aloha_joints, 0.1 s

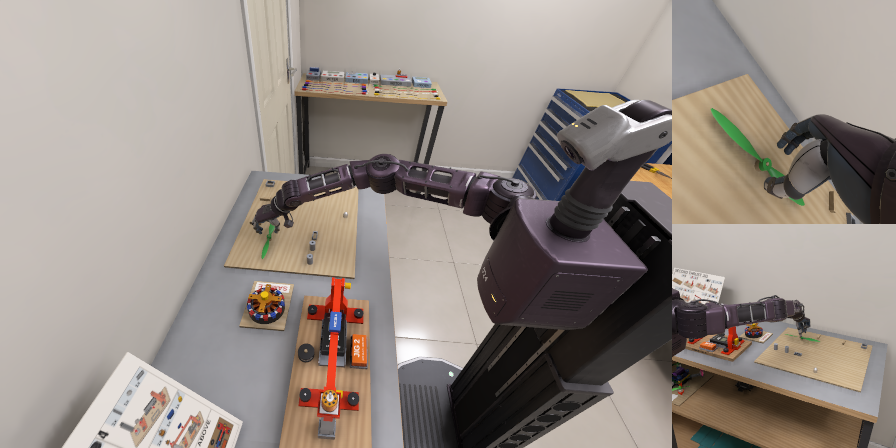R joints 85 33 -110 44 79 -37 19, 690 -317 903, 0 -20 -98, 100 2 0, 39, tips 12 14 104, 20 65 105, 6 65 105, -8 33 56, -18 33 50. Torso joints 685. Base. Camera 444 426 1614, 2 -75 -66, -100 -7 4
[1.476, 0.577, -1.917, 0.770, 1.383, -0.650, 0.340, 0.48, 0.012, 0.014, 0.104, 0.020, 0.065, 0.105, 0.006, 0.065, 0.105, -0.008, 0.033, 0.056, -0.018, 0.033, 0.050, 0.685, 0.000, 0.000, 0.000]

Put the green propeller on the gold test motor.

[1.460, 0.565, -1.913, 0.748, 1.386, -0.641, 0.333, 0.41, 0.012, 0.018, 0.104, 0.020, 0.061, 0.105, 0.006, 0.061, 0.105, -0.008, 0.033, 0.056, -0.017, 0.033, 0.050, 0.685, 0.000, 0.000, 0.000]
